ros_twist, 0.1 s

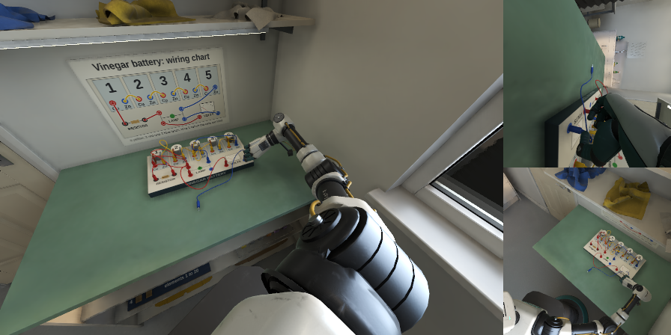R 507 -491 927, 73 13 -67, -17 98 0, 12, tips 17 28 106, 17 66 108, 6 43 74, -10 41 66, -21 39 60. Base. Head -45 45. Camera 58 -64 1483, 49 -50 -72, -71 -71 1

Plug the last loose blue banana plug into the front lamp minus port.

twist: {linear: {x: 0.003, y: 0.012, z: 0.055}, angular: {x: 0.00, y: 0.00, z: 0.00}}
gripper: {position: 0.013}
thumb: {thumb_x: 0.000, thumb_y: 0.000, thumb_z: 0.000}
index: {index_x: 0.000, index_y: 0.000, index_z: 0.000}
middle: {middle_x: 0.000, middle_y: 0.000, middle_z: 0.000}
ring: {ring_x: 0.000, ring_y: 0.000, ring_z: 0.000}
little: {little_x: 0.000, little_y: 0.000, little_z: 0.000}
cmd_vel: {linear: {x: 0.000, y: 0.000}, angular: {z: 0.00}}
head: {pan: 0.00, tilt: 0.00}
